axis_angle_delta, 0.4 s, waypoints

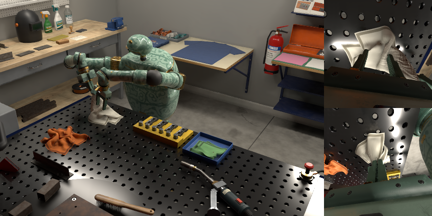R 453 -160 146, 0 42 -91, -100 1 0, 3. L 502 -52 98, 0 -21 -98, -16 -97 21, 50. Base. Camera 1786 1234 1026, -74 -49 -47, -56 83 1

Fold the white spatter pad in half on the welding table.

right position: 0.0 0.0 0.0; gripper: 0.6
left position: -1.1 2.4 0.6; rotation: 0.23 -0.10 -0.97 15.9
base: 0.0 0.0 0.0
